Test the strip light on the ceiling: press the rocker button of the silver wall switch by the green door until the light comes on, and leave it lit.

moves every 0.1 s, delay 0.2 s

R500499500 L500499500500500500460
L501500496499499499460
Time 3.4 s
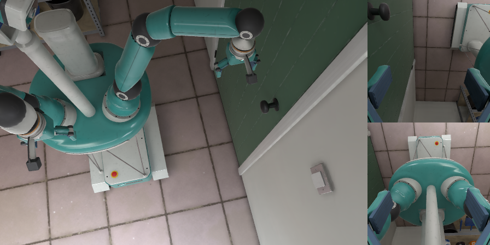C571 R403699306500600500402500480096e348676335 L533710364500600500402500480096e468679380

L503502490498496497460
L505504483497493495460
L507506477496491493460
L509509471494489492460
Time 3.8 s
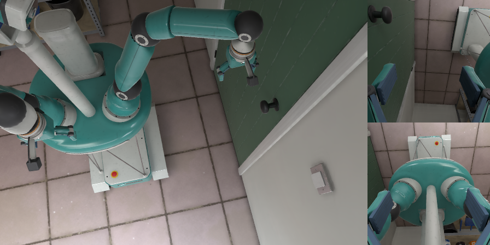C571 R403699305500600500402500480096e348676335 L534711359504600498403503474073e467679380

L511510467493487490460
L512510464493486489460
L511510463493485489471
L512511464492485489500
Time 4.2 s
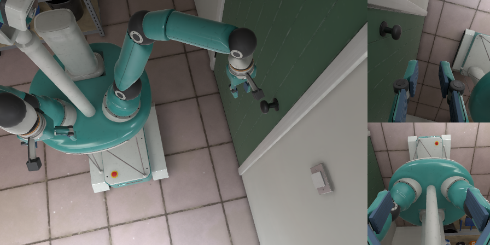C571 R403699306500600500402500480096e348676335 L538716345519598491411513456015e465678382

L513511464492486489500
L513511464493486489500
L513511464493485489500
L513511464492485489500
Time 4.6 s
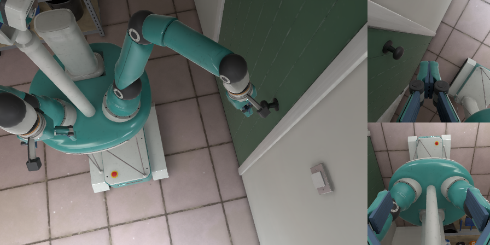C571 R403699306500600500402500480096e348676335 L543721330536592487425521437000e466678381

L514510465492486489500
L515510465493486489500
L515510465493486489500
L515511465492486489500
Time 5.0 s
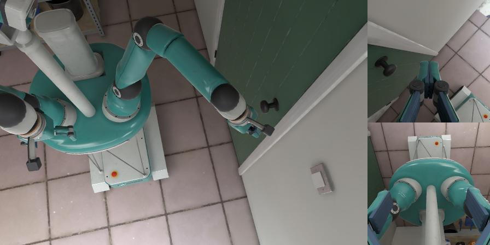C571 R403699306500600500402500480096e348676335 L549726314553584488445523420000e471680375

L516510466492486489500
L518510467493485489500
L519510468493485489500
L520510468493486489500
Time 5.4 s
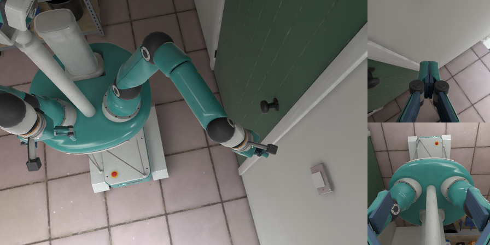C571 R403699306500600500402500480096e348676335 L556731299568573492467521408000e477683363

L522509470493486489500
L525509472493486489500
L528508475493485489500
L529507480493486489500
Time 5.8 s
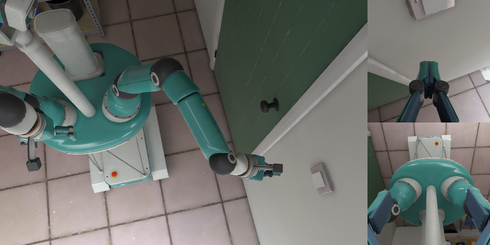C571 R403699305500600500402500480096e348676335 L565736285579561501490514402000e483692346

L529505486494488490500
L527503492495489491500
L525501497495491493500
L520499501496493494500
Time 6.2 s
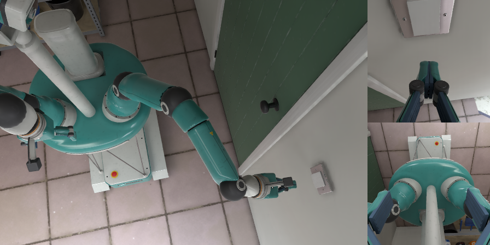C571 R403699305500600500402500480096e348676335 L577739278585551512511505401000e489706331

L515498503498495495500
L509498502499497497500
hold
hold
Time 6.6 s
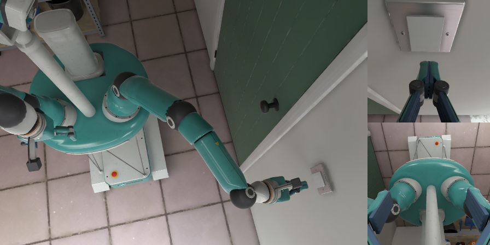C571 R403699305500600500402500480096e348676335 L584739278587546517519500402000e491713327

hold
L500499501
hold
L502499502
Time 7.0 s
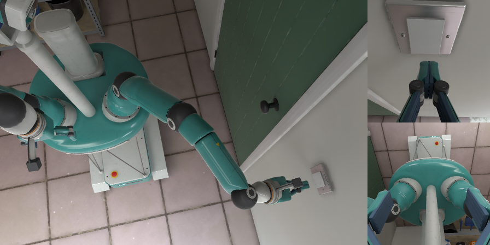C571 R403699305500600500402500480096e348676335 L584739278587545517519500402000e491713327

L504498503
L505499504
L505499503
L505499503
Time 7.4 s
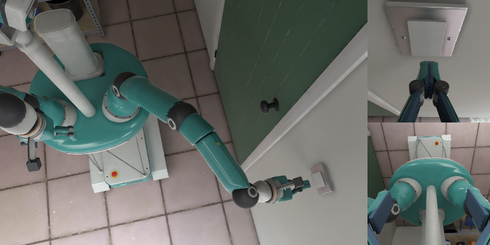C571 R403699305500600500402500480096e348676335 L586739279587545517519500402000e492714327

L504498503
L505498503
L505499502
L505499502
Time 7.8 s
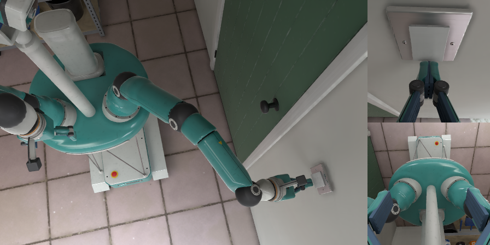C571 R403699305500600500402500480096e348676335 L588739280587545517519500402000e493715327

L505498502
L505498502
L505499502
L505499502
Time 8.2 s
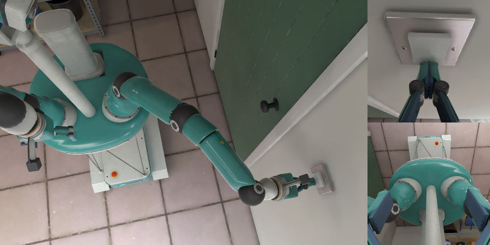C571 R403699305500600500402500480096e348676335 L590739281587545517519500402000e494717326

L500499500
hold
hold
L500499501
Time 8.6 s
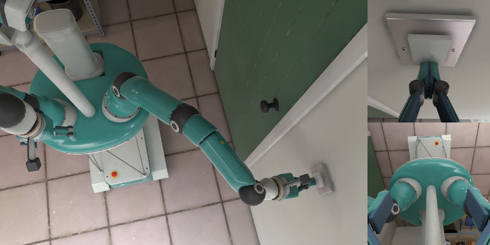C571 R404699305500600500402500480096e348676335 L590739281587545517519500402000e494717326

hold
hold
L493499499
L485499498500500500540
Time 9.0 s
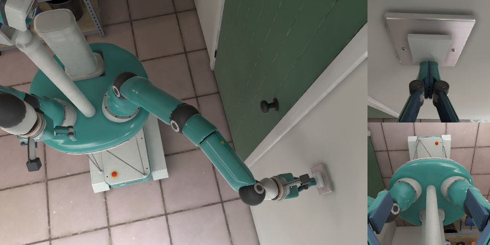C571 R403699305500600500402500480096e348676335 L590739281587545517519500402000e494716326

L474498500499500500540
L467498504499500500540
L463498510500500500540
L462499515500499500540
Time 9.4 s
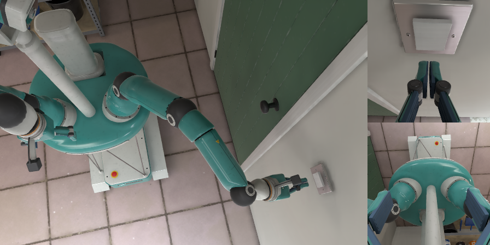C571 R403699305500600500402500480096e348676335 L580739281588545517519499402012e490707331

L467499518500499501540
L473499519500500501540
L481499516500500501540
L488499511500499501529
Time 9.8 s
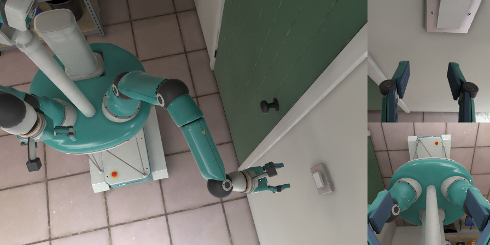C571 R403699305500600500402500480096e348676335 L566739288588545516519499402068e484695341

L494499505
hold
L500499501
hold
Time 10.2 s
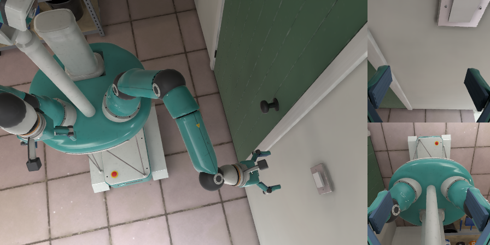C571 R403699305500600500402500480096e348676335 L563739290587545517519500402096e483693344

hold
hold
hold
L500498501
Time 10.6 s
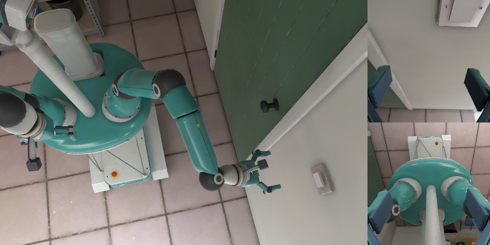C571 R403699305500600500402500480096e348676335 L563739291587546517519500402096e483693344

hold
hold
hold
hold
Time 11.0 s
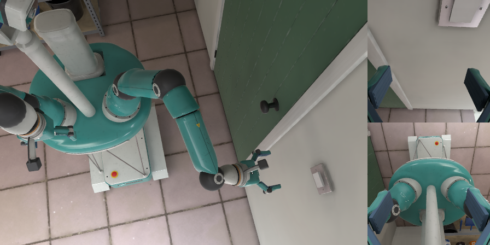C571 R403699305500600500402500480096e348676335 L563739291587546517520500402096e483693344

hold
hold
hold
hold
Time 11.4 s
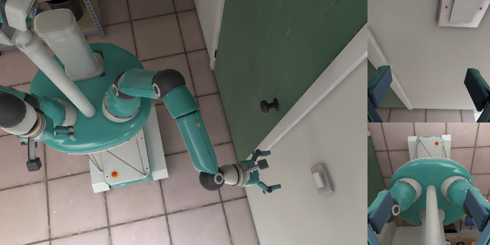C571 R403699305500600500402500480096e348676335 L563739291587546517520500402096e483693344

hold
hold
hold
hold
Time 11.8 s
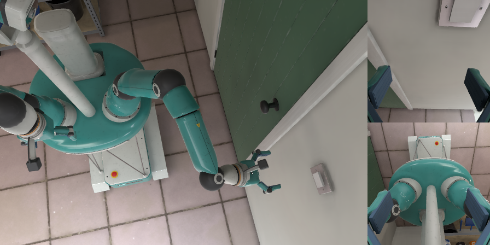C571 R403699305500600500402500480096e348676335 L563739291587546517519500402096e483693344

hold
hold
hold
hold
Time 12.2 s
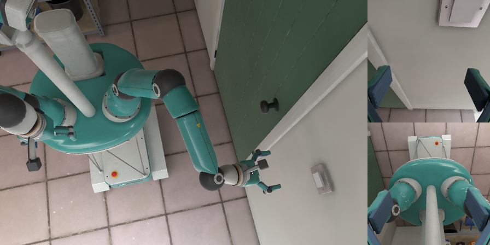C571 R403699305500600500402500480096e348676335 L563739291587546517519500402096e483693344

done
